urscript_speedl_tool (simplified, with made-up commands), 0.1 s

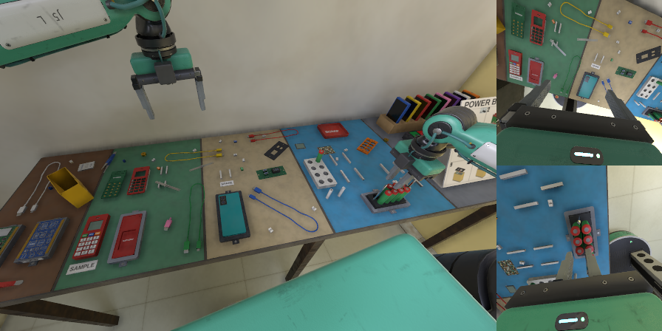R 453 459 366, -1 100 2, 19 2 -98, 25. L -172 240 415, 0 100 0, 94 0 33, 110. Base. Camera 559, 0 73 69, 100 0 0

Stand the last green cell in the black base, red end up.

right: speedl(in_tool([-0.085, -0.126, -0.070, 0.00, 0.00, 0.00]), a=5)
right: rq_move(197)
left: speedl(in_tool([-0.005, 0.000, -0.003, 0.00, 0.00, 0.00]), a=5)
left: rq_move(0)
set_base([0.000, 0.000, 0.00])
